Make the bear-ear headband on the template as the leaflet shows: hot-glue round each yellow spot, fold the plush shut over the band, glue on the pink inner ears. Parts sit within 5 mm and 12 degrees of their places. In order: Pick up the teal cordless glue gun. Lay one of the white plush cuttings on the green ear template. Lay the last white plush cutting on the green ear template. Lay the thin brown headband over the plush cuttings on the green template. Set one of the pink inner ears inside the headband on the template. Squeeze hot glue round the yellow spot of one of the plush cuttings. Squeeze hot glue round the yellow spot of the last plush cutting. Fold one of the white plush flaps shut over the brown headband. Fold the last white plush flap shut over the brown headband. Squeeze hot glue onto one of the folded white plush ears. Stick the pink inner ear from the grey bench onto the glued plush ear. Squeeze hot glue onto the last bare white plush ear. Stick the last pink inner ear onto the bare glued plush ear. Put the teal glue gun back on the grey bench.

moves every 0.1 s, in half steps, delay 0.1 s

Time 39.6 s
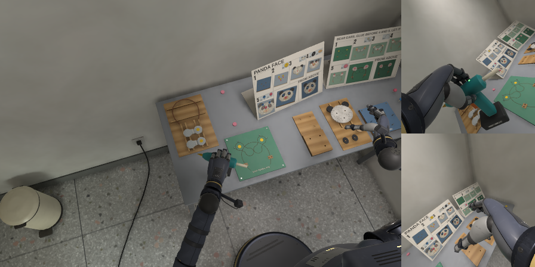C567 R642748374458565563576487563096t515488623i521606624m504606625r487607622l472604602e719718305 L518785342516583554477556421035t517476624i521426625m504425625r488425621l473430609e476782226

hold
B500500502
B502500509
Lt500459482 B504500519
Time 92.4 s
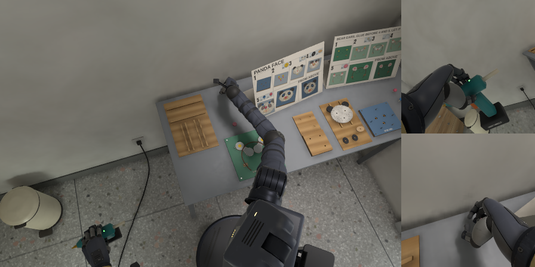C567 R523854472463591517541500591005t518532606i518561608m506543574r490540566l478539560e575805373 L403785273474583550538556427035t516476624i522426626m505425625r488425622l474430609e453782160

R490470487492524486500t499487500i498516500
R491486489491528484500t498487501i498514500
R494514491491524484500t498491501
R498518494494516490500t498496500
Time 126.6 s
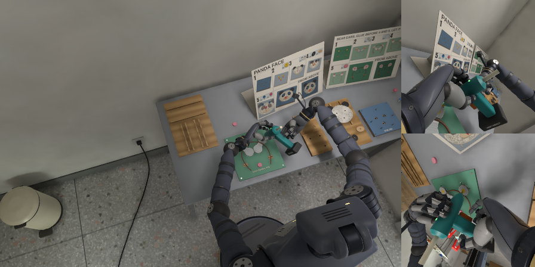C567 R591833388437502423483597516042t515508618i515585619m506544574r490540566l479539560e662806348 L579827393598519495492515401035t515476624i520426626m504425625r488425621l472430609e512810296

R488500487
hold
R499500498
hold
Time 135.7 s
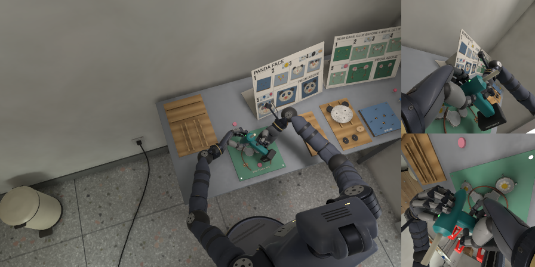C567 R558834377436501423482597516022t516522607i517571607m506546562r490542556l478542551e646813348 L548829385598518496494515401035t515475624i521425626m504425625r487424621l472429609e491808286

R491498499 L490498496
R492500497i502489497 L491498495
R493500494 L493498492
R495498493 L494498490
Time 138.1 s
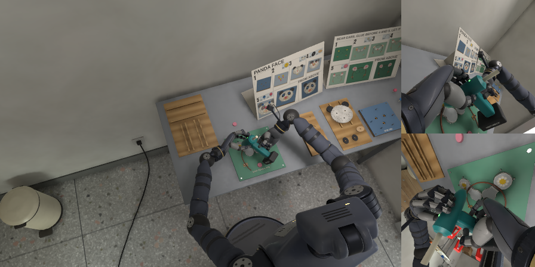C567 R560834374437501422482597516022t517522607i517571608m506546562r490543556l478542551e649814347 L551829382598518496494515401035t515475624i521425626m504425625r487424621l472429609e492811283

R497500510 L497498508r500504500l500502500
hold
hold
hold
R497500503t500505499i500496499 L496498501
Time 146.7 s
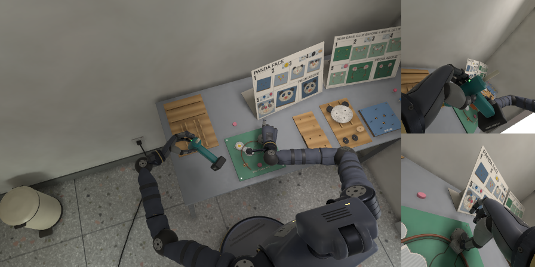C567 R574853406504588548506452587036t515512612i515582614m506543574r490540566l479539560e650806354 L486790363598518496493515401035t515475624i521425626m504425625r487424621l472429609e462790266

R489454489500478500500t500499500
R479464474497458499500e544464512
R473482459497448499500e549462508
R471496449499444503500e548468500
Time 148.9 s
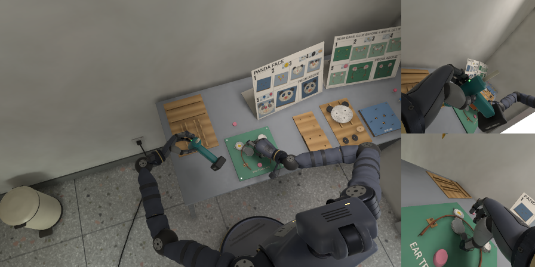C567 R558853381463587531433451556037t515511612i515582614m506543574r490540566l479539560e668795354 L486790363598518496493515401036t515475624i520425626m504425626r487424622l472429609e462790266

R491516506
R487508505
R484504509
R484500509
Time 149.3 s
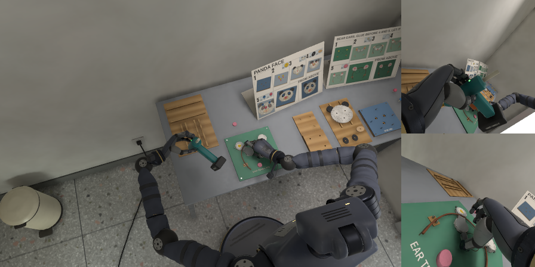C567 R556856382463587531433451556037t515511612i515582614m506543574r490540566l479539560e665797354 L486790363598518496493515401036t515475624i520425626m504425626r487424622l472429609e462790266

R490496506
R496490501
R498480501t500501500e499488509
R496472501e501482513
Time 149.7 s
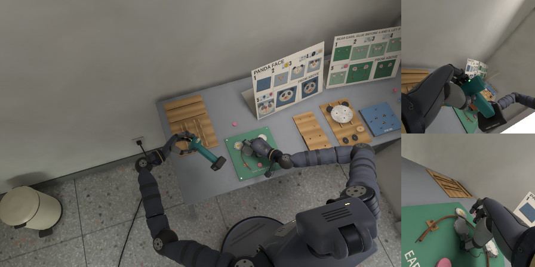C567 R554855383463587531433451557037t515510612i515582614m506543574r490540566l479539560e664796355 L486790363598519496493515401036t515475624i520425626m504425626r487424622l472429609e462790266

R491470506
R488470507
R482470509t501501500
R477472513
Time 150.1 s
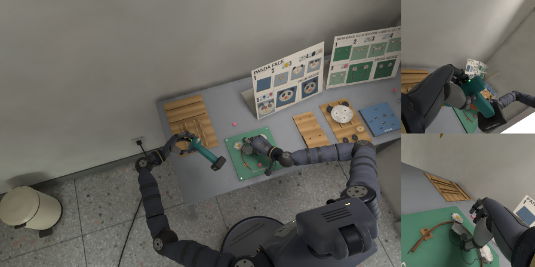C567 R552849384463587531433452557037t515511612i515582614m506543574r490540566l479539560e663793358 L486790363598519496493515401036t515475624i520425626m504425626r487424622l472429609e462790266

R470476516
R466484518t501501500
R464496519
R467500520
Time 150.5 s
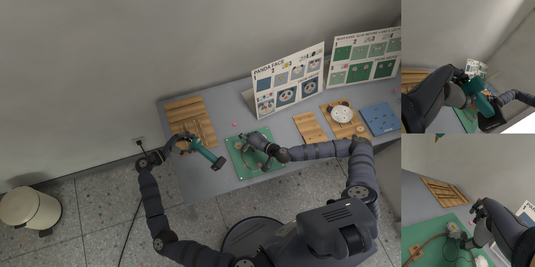C567 R546844388463587531433452556036t515512612i515582614m506543574r490540566l479539560e658793361 L486790363598518496493515401036t515475624i520425626m504425626r487424622l472429609e462790266

R470506516
R474512515t500499500
R477520513e474510504
R481524512e475510502
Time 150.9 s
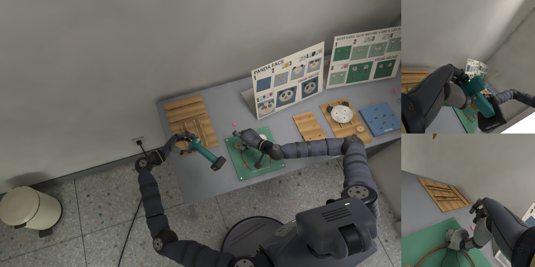C567 R540846391463587531433451557036t515512612i515582614m506543574r490540566l479539560e652795362 L486790363598518496493515401036t515475624i520425626m504425626r487424622l472429609e462790266

R482524509
R486522508
R491518504
R496516501
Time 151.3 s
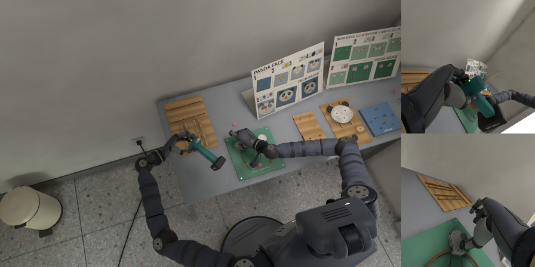C567 R536852393463587531433451557037t515511612i515582614m506543574r490540566l479539560e648798361 L486790363598518496493515401036t515475624i520425626m504425626r487424622l472429609e462789266

R500510500
R502506499
hold
R502500499
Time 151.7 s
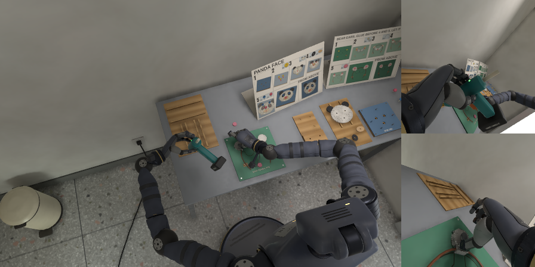C567 R536853393463587531433451556036t515512612i515582614m506543574r490540566l479539560e647799361 L486790363598518496493515401036t515475624i520425626m504425626r487424622l472429609e462789266

R502480499499502498500 Lm500510497l499502499
R502458499498504494500
R502456495493510483500
R504472490487516468500e463452537
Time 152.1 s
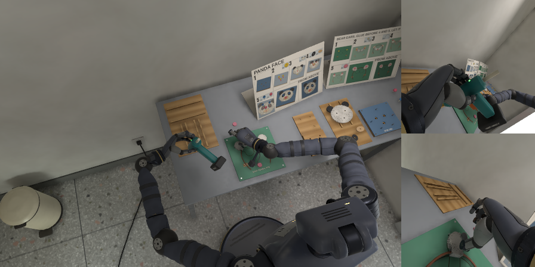C567 R537847393469590531433456560037t515511612i515582614m506543574r490540566l479539560e647794364 L486790363598518496493515401035t515475624i520425626m503425625r487424622l472429608e462789266

R506492483478516457500
R510508481472512453500
R511522478466504458500
R512528482462496466500
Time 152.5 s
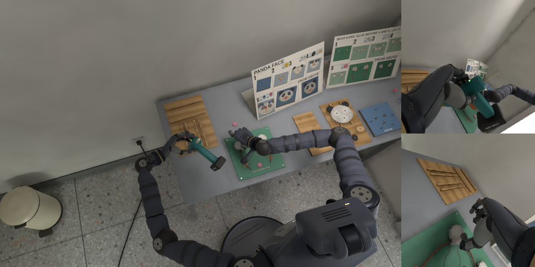C567 R540849389500599514430491571037t515511612i515582614m506543574r490540566l479539560e636786370 L486790363598518496493515401035t515475624i520425626m503425625r487424622l472429608e462789266

R511528491463490478500
R506524498467486492500
R503514501480490497500
hold
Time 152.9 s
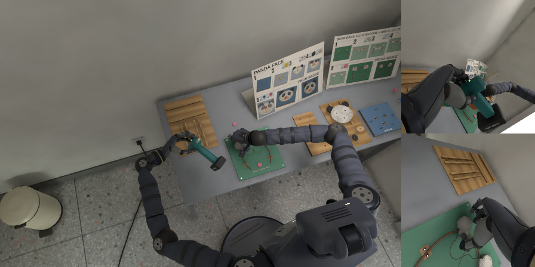C567 R542854387510599492425513565037t515511612i515582614m506543574r490540566l479539560e634783371 L486790363598518496493515401035t515475624i520425626m503425625r487424622l472429608e462789266

R500500500498500501500
hold
hold
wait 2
R501508497
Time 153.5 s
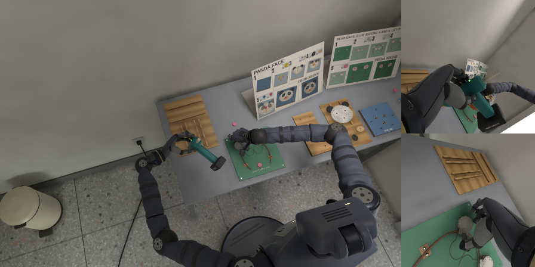C567 R541854387510599491425514564037t515511612i515582614m506543574r490540566l479539560e634783371 L486790363598518496493515401035t515475624i520425626m503425625r487424622l472429608e462789266

R501518497500498500500
R501522497
R502520499
R505514496
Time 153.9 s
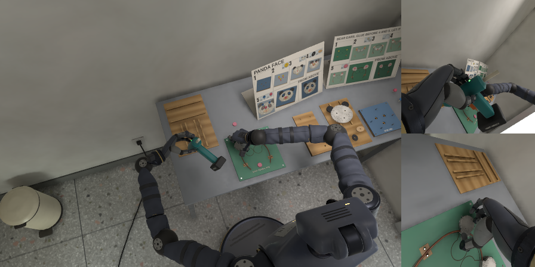C567 R542857387510599491424514564037t515511612i515582614m506543574r490540566l479539560e633785371 L486790363598518496493515401035t515475624i520425626m503425625r487424622l472429608e462789266

R507506495
R507502495
R509500494
R509500496
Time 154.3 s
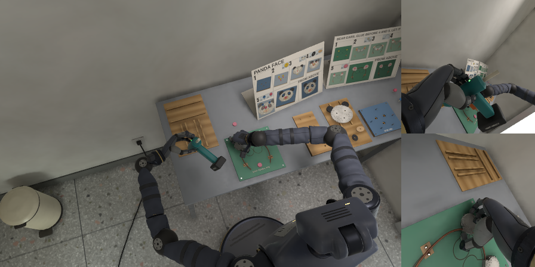C567 R543859386510599491424514564037t515511612i515582614m506543574r490540566l479539560e635786370 L486790363598518496493515401035t515475624i520425626m503425625r487424622l472429608e462789266

R509498496
hold
R499492498e498490505
R497468503500506500500
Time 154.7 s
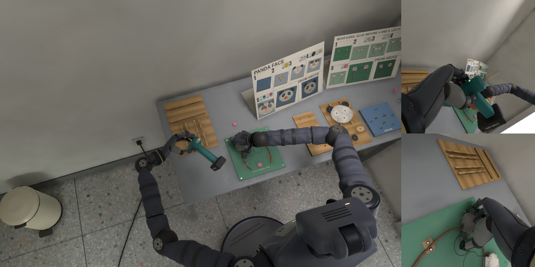C567 R544859385510599491424514564037t515511612i515582614m506543574r490540566l479539560e636785371 L486790363598518496493515401035t515475624i520425626m503425625r487424622l472429608e462790266

R501444508500514500500
R531442518500534500500
R562452527500554500500
R588470531500566500500
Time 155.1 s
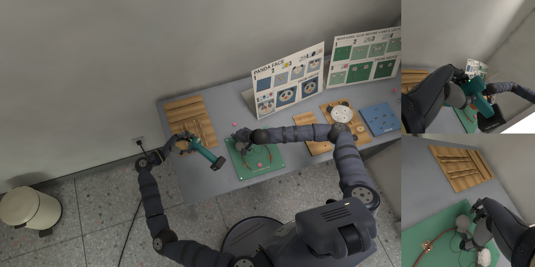C567 R548849388508599490437513576037t515511612i515582614m506543574r490540566l479539560e641781371 L486790363598518496493515401035t515475624i520425626m503425625r487424622l472429608e462790266

R597488532499568498500e557490492
R601508531499568498500e556494488
R594522529499564498500e546502486
R573536520499556498500
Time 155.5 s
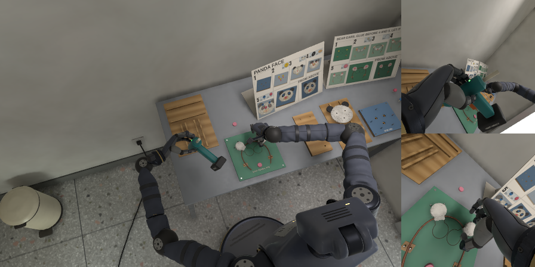C567 R568847395502599486481514597037t515511612i515582614m506543574r490540566l479539560e652781369 L486790363598518496493515401035t515475624i520425626m503425625r487424622l472429608e462790266

R548538513500542500500
R524528506500524500500
R508512503
R500502500501502497500
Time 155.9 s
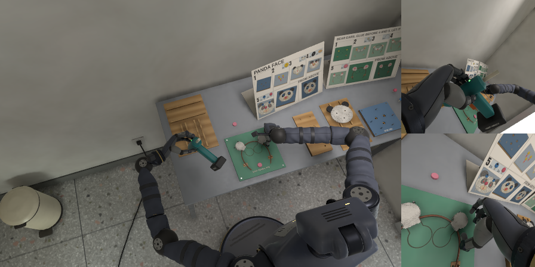C567 R577854397498599486507514599037t515511612i515582614m506543574r490540566l479539560e654783367 L486790363598518496493515401035t515475624i520425626m503425625r487424622l472429608e462790266

hold
R502500499500500500500
hold
hold
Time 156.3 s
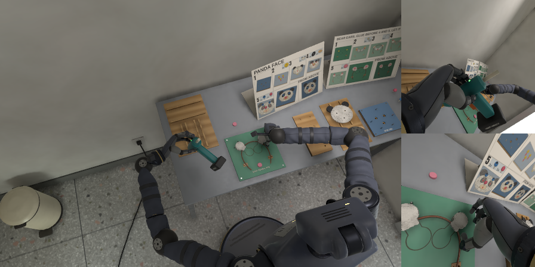C567 R577854397499599486508514599037t515511612i515582614m506543574r490540566l479539560e654783367 L486790363598518496493515401035t515475624i520425626m503425625r487424622l472429608e462790266

R499508498
R497518499
R499522498
R499520498
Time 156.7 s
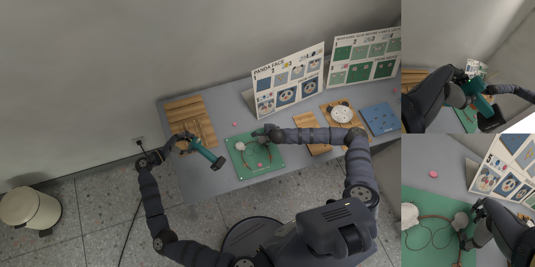C567 R577856397499599486507514599037t515511612i515582614m506543574r490540566l479539560e653785367 L486790363598518496493515401035t515475624i520425626m503425625r487424622l472429608e462790266

R499514496
R497506493
R497502493
R496500491 L504498500497500497500
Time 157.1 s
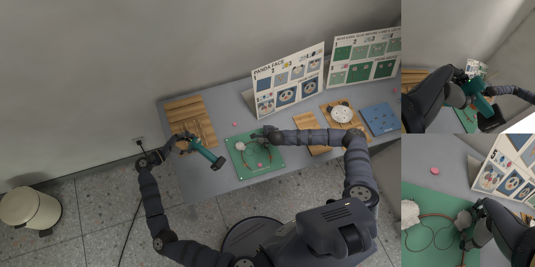C567 R576859396499599486507514599037t515511612i515582614m506543574r490540566l479539560e652786367 L486790363598518496493515401035t515475624i520425626m503425625r487424622l472429608e462790266

R496500491 L529502514488496492500
R496498491 L560504530480490487500
L586498547468484480500e503506503
R502492499 L600488561460480475500
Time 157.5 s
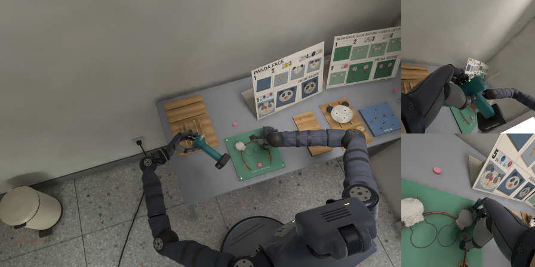C567 R575859395499599486507514599037t515511612i515582614m506543574r490540566l479539560e652786367 L494790368599512499499504400035t515475624i520425626m503425625r487424622l472429608e463791266

R507476501503498503500 L604484570457476474500
R512462502509494505500 L603486573459474473500
R523466493520486513500 L602492575464470474500e510478546
R533480480531478522500 L601502578466468475500e514468555
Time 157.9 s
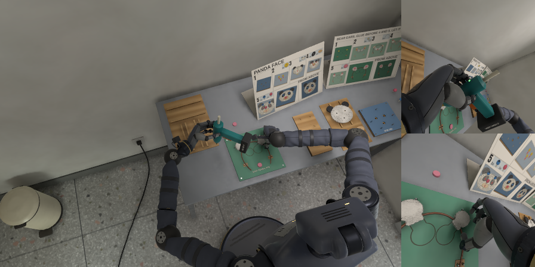C567 R577853395496600491504509600037t515511612i515582614m506543574r490540566l479539560e658784365 L516787383599495515513474404035t515475624i520425626m503425625r487424622l472429608e465789274

R541490468536476524500 L600514576471470477500e521462567
R543494463536478524500 L601526574477472479500e532456580
R543496461532480521500 L600542567481476484500e544458583
R541494462532484520500 L597554560485480489500
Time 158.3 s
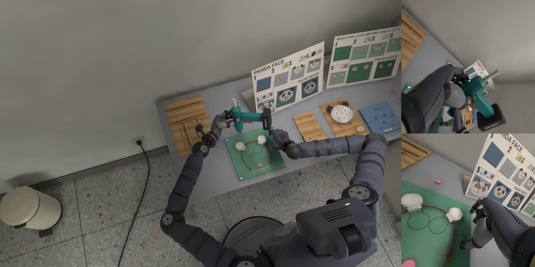C567 R585851390479597514488483598037t515511612i515582614m506543574r490540566l479539560e676781356 L537792400592485537526453416035t515475624i520425626m503425625r487424622l472429608e472781290

R538492461532488520500 L593568549490490497500
R539486458531490518500 L590576537495498504500
R538478456535492516500 L584588522498508512500
R537470453540494514500 L575590509500514517500e581574515
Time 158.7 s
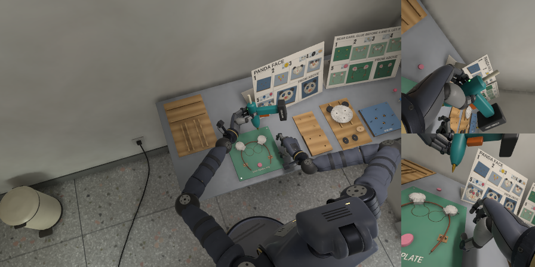C567 R593848382465588534483459590037t515511612i515582614m506543574r490540566l479539560e685779348 L558807409590487542530448420035t515475624i520425626m503425625r487424622l472429608e488788301

R530450451548502511500e512508482 L552584501503514518500e572568501
R518432454552510507500e494526491 L529566497504512516500
R493420473552522496500 L511540496501508508500
R472420494549530487500
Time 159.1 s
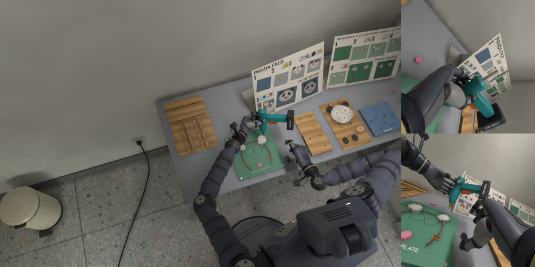C567 R598836373462569562488430570037t515511612i515582614m506543574r490540566l479539560e685784346 L568823409595498532528453416035t515475624i520425626m503425625r487424622l472429608e499799300

R453428521539536480500 L498500501500500500500
R440442539531540477500
R427458560527542472500e392592511
R425472571524542469500e389592493
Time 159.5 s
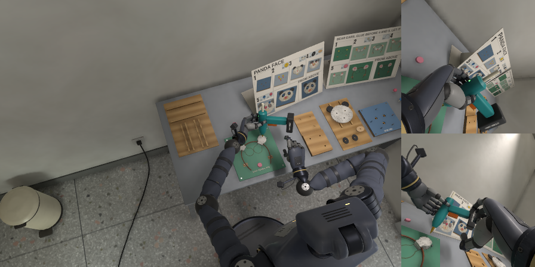C567 R588821380491552585492414551037t515511612i515582614m506543574r490540566l479539560e667801350 L568824409595499532528453416035t515475624i520425626m503425625r487424622l472429608e500799300

R441490567518538471500e404576481
R461502552512532476500e426556478
R482506529507518484500e458536480
R494504511e486518486
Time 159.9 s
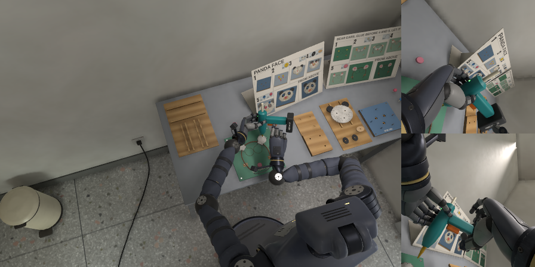C567 R578818393523540589487411544037t515511612i515582614m506543574r490540566l479539560e651814346 L567824409595498532528453416035t515475624i520425626m503425625r487424622l472429608e500799300

Re499508492
R500500500500500500500
R499500498
hold
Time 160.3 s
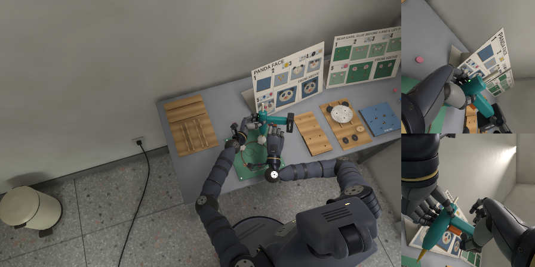C567 R578819394524539589486411543037t515511612i515582614m506543574r490540566l479539560e651815345 L568824409595499532528453416035t515475624i520425626m503425625r487424622l472429608e500799300

hold
Lt504460483i501525493m501511497l501502501
Rt500498504i500503505
hold
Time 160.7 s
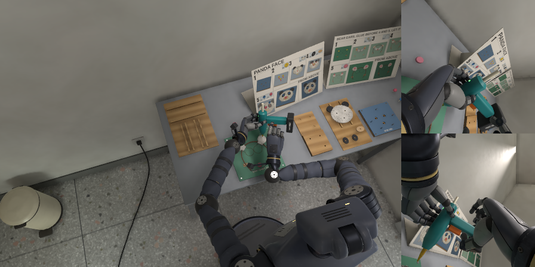C567 R578819394524539589486411543038t515511613i515583615m506543574r490540566l479539560e651815345 L568824409595499532528453416035t514475624i521426626m504425625r487424622l473428609e500799300

hold
Rt500499502
hold
Rt500499501
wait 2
R501512508e502506488 L499506498501500497500
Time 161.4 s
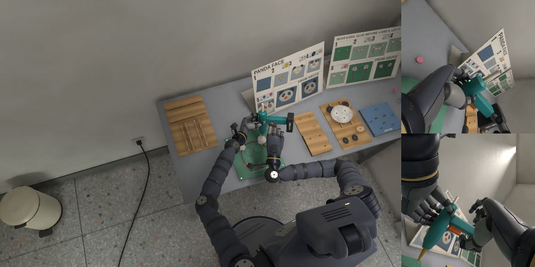C567 R578819394524539589486411543041t515508618i515585619m506543574r490540566l479539560e651815345 L568824409595499532528453416036t514475624i522426626m504425625r487424622l473428609e500799300

R505524517e504514479 L499512496
R507530523 L498516494500500496500
R507526527 L498512494500502496500t505460483r500505499l499503499
R506520532 L499508496
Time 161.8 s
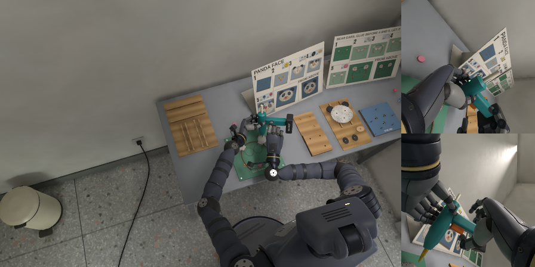C567 R579824399524539589486411543041t515508618i515585619m506543574r490540566l479539560e651817342 L567827409595497531526453416036t514476624i522426626m504425625r487424622l473428609e502803298

R509518533 L499502498501500497500
R508516531
R509512527
R504506516
